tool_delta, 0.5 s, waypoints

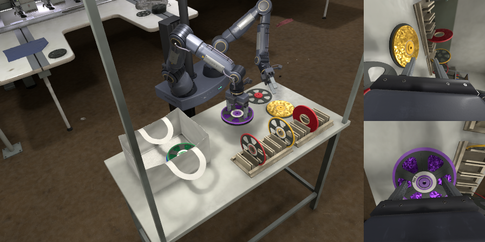R 179 926 1157, 1 100 0, 70 -1 -71, 91. L 430 976 1399, 16 38 -91, -6 -92 -39, 47. Base. Camera 1051, -7 63 77, 99 11 0

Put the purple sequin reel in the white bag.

R349463419501500506495 L441558578513512558479 B500500500
